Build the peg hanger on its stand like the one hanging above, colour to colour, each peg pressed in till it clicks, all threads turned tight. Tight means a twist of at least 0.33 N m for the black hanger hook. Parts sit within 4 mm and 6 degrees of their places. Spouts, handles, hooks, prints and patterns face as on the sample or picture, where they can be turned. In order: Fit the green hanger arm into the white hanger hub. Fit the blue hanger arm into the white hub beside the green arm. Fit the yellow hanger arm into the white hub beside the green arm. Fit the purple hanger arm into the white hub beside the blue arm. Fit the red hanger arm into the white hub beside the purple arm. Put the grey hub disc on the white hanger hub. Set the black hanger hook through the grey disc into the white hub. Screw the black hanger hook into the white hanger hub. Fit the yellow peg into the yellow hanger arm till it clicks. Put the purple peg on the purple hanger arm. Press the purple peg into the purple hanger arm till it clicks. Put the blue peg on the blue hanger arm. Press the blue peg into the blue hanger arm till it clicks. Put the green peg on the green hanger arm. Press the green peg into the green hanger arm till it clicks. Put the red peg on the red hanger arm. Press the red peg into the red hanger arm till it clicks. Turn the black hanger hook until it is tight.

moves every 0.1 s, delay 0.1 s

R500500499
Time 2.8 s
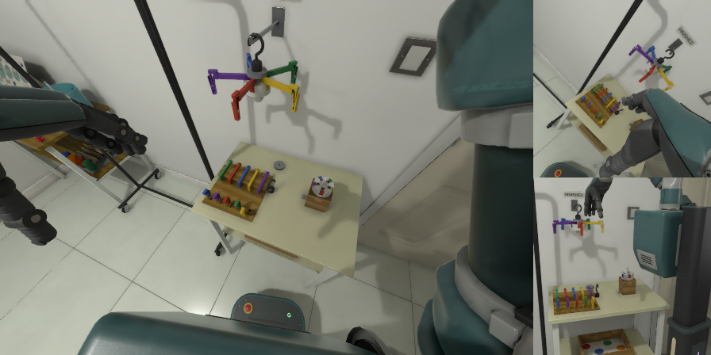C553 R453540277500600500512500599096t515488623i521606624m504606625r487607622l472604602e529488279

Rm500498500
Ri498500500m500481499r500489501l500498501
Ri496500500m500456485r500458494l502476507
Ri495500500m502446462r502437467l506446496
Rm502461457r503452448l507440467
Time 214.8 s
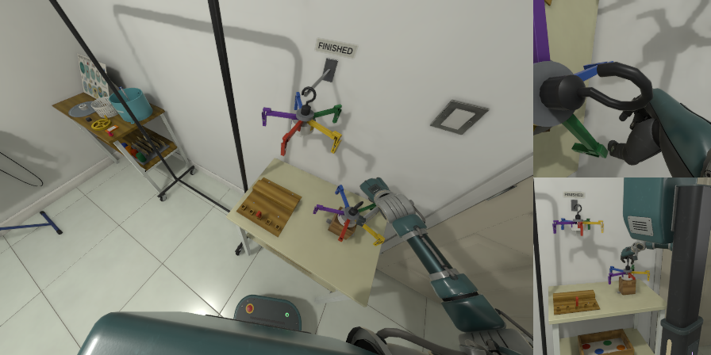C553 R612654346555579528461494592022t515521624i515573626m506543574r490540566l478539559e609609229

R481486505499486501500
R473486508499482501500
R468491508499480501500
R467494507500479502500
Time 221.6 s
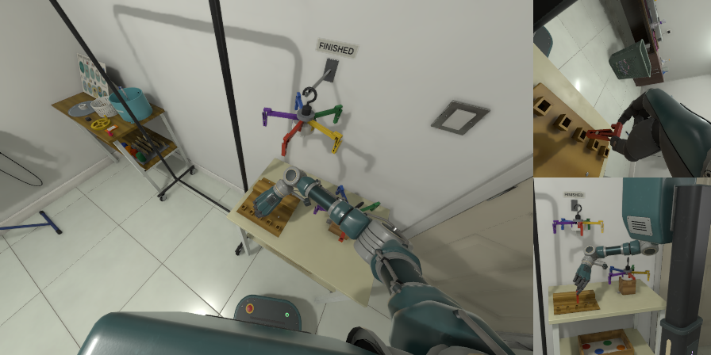C553 R498669334457586527439494421011t515529624i515564625m507545564r490542556l478542551e579612277

R513491490500520500500
R513492491500521500500
R513494491500520500500
R513495491500520500500
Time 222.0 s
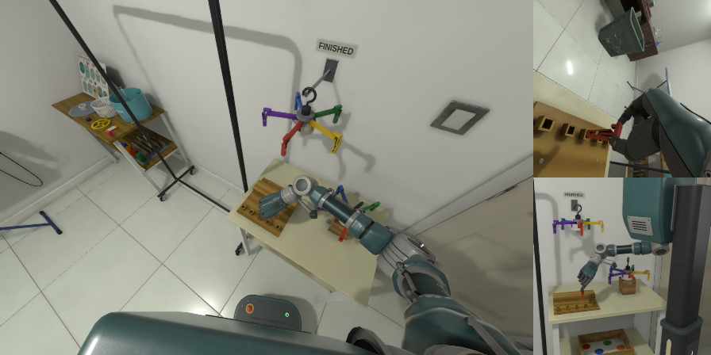C553 R503666331466586538419494442011t515529624i515564625m507545564r490542556l478542551e590613267

R513495491500520500500
R513495491500520500500
R513495491500520500500
R513496491500520500500
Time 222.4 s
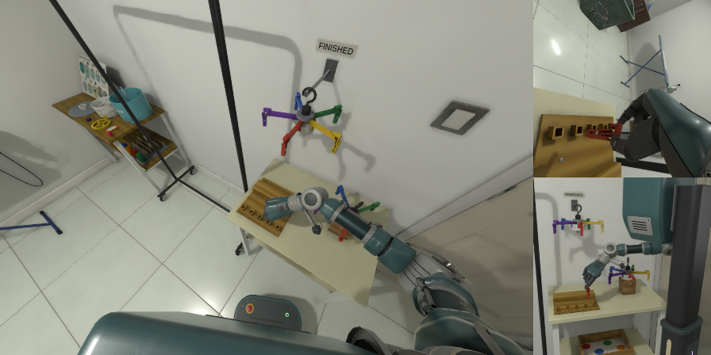C553 R510664329478586545406494466011t515529624i515564625m507545564r490542556l478542551e598612257

R512496492500520500500
R512496492500520500500
R512496492500520500500
R512496492500521500500
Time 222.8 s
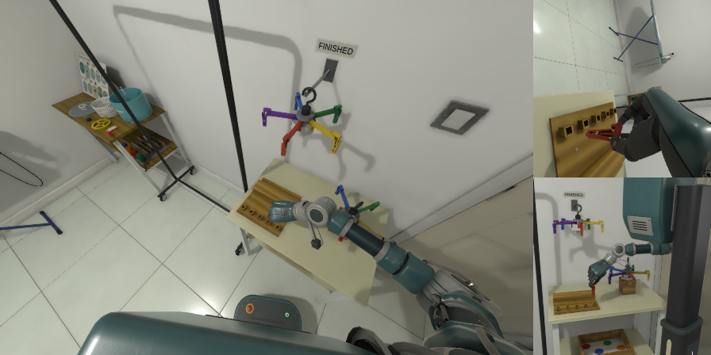C553 R516662326491586550400493493011t515529624i515564625m507545564r490542556l478542551e602613248

R512496493500521500500
R512496493500520499500
R512497493500520499500
R512497493501520499500
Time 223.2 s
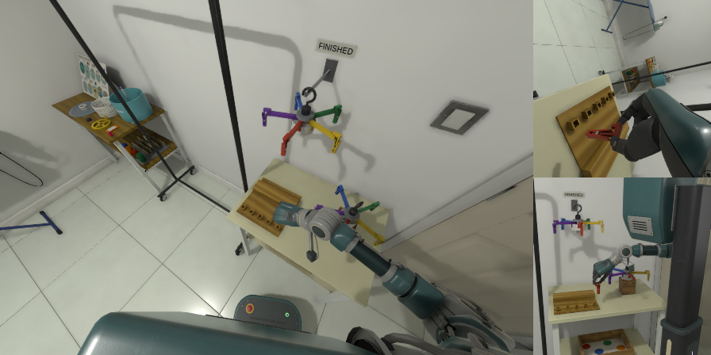C553 R522661323505587550403493521011t515529624i515564625m507545564r490542556l478542551e600618236

R512497493501521500500
R512496493500521500500
R512496493500520500500
R513496493500520499500
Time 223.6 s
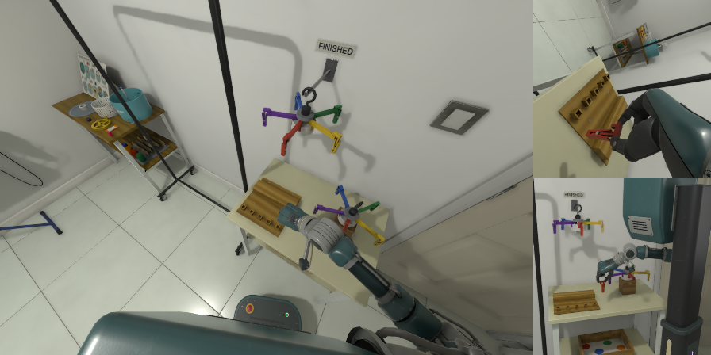C553 R527660321518587547413492548011t515529624i515564625m507545564r490542556l478542551e593623225

R513496493500520499500
R513495493500520499500
R513495492501520499500
R513496492501520499500
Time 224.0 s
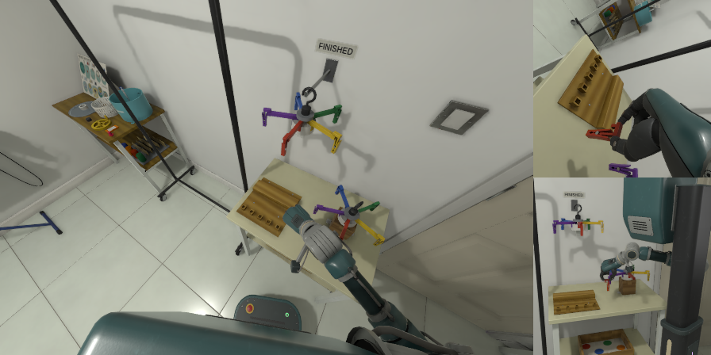C553 R534658318530587540429493570011t515529624i515564625m507545564r490542556l478542551e584628216

R514496492500520499500
R515496493500520499500
R515496493500521500500
R515496492500521500500
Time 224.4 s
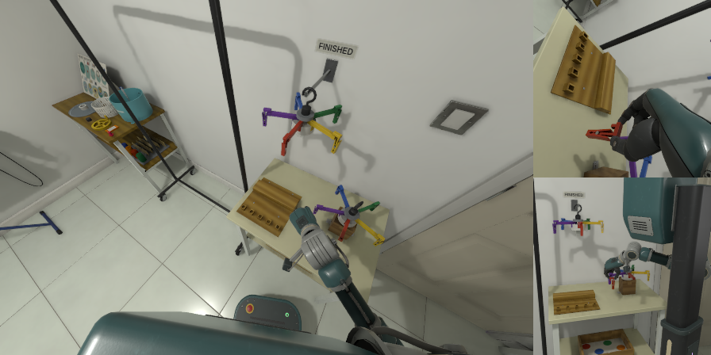C553 R541657315540587530451492587011t515529624i515564625m507545564r490542556l478542551e574631209

R515495492500520499500
R516496491500520499500
R517496492500520499500
R518496491500520499500
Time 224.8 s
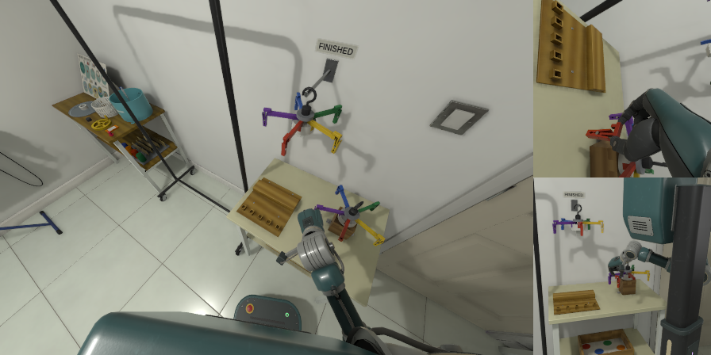C553 R548655311547587517478492597011t515529624i515564625m507545564r490542556l478542551e563633205

R518495491500520499500e486503499
R519496491500520500500e495502503
R519496492501520499500e497502506
R520497491500520499500e501502508
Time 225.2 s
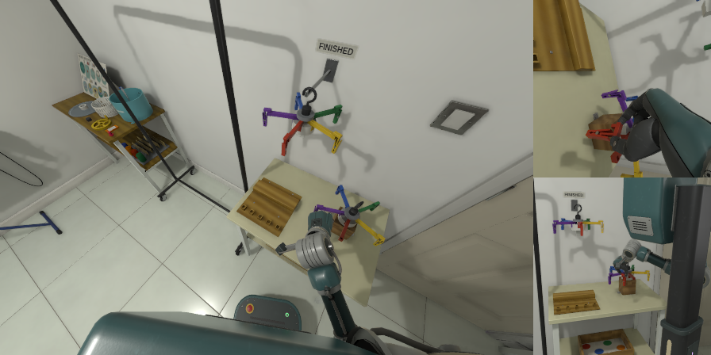C553 R556653307549587504506492600011t515529624i515564625m507545564r490542556l478542551e560634206

R520497491500520499500t500510498m500501499r500501500e501502509
R520498491500520499500e502502509
R519500492500520500500e505501511
R518502493500520500500e502502511
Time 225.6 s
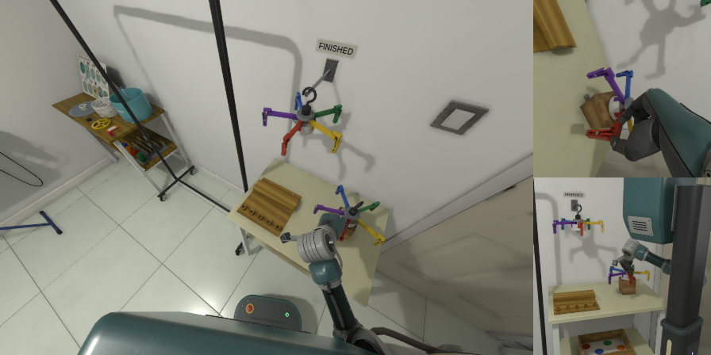C553 R564653303549587490533492594012t515528624i515564625m507545563r490542556l478542551e560635210

R517503494500518499500e496503509
R511504496500513499500
R505505498500507500500
R502503500
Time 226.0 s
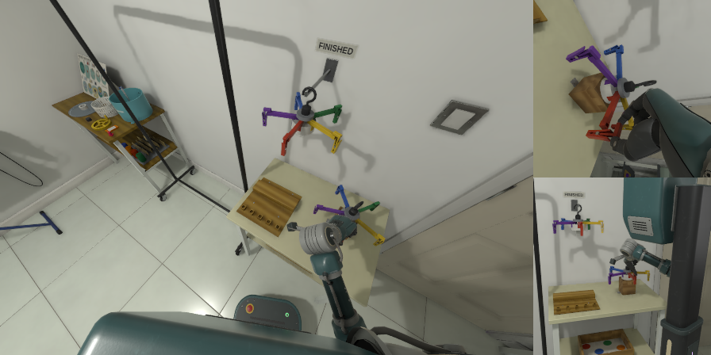C553 R570654301546587480553492585012t515528624i515564625m507546563r490543556l478542551e558636212

R500502500
R499500500500500499500
hold
hold
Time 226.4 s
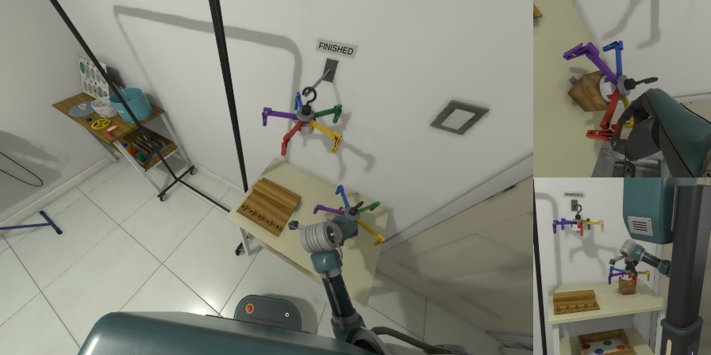C553 R571655301546586480554491584012t515528624i515564625m507546563r490543556l478542551e558636212

R499500499
hold
R500501500500501501500
R500502502499501501500
R501504503498502502500
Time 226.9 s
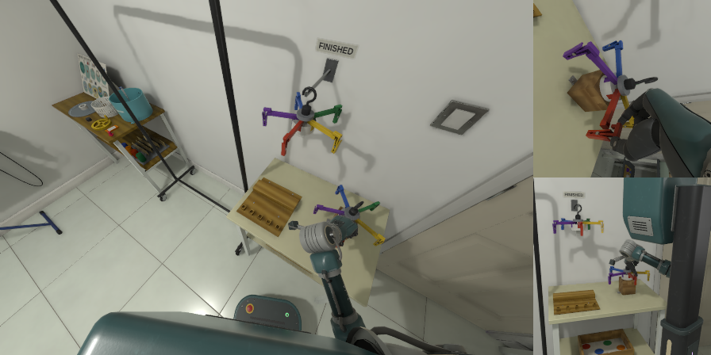C553 R571655301545587479554492584012t515528624i515564625m507546563r490543556l478542551e558636213

R501504503
R500503501e507499503
R499502499e510498501
R499502499
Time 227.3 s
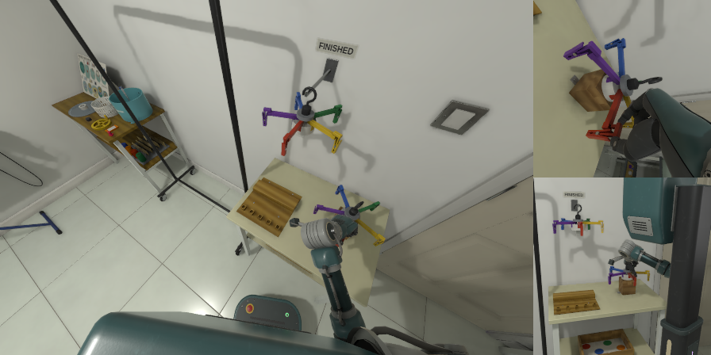C553 R572657302543587477555494583012t515528624i515564625m507546563r490543556l478542551e560636214

R499504499
R499505500
R499506499
hold
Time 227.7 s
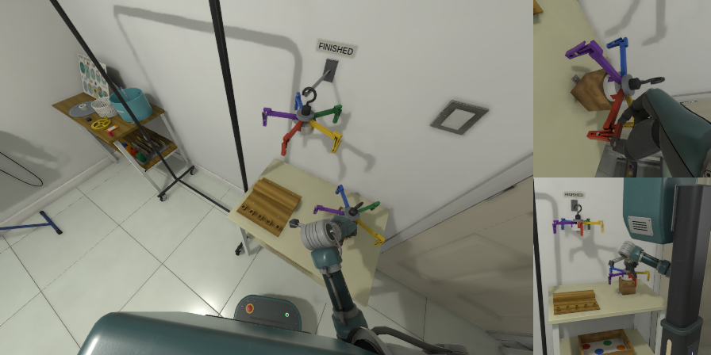C553 R572658302544587477555494583012t514528625i515564625m507546563r490543556l478542551e560636214

R499499500
Rt503512497
hold
hold
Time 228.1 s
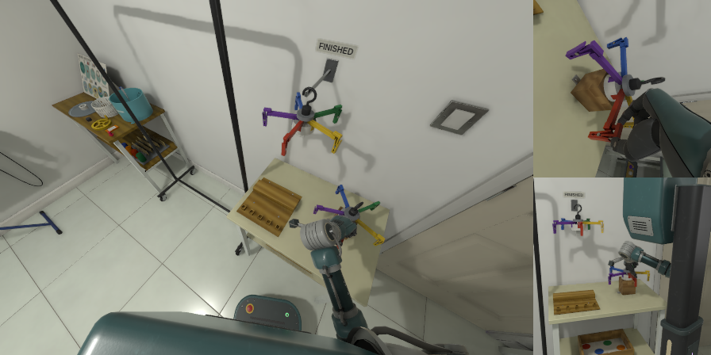C553 R571658302543587477555494583012t514528625i515563625m507546563r490543556l478542551e560636214

hold
hold
R499496499
R499493499
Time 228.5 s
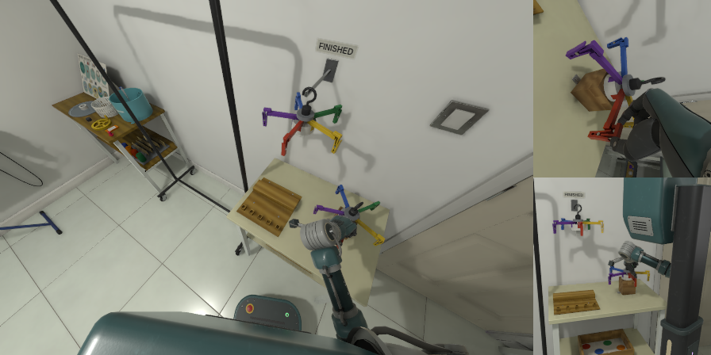C553 R571658302543587477555494583012t515528625i515564625m507546563r490543556l478542551e560636214

R499492498
R498494498
R498496498
hold
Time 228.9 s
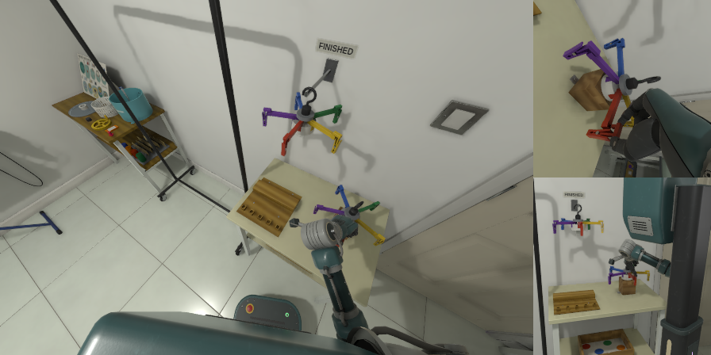C553 R571656301543587477555494583012t515528625i515564625m507546563r490543556l478542551e560636214

hold
hold
R499501500500501500500
R500503501500501501500
R501504501
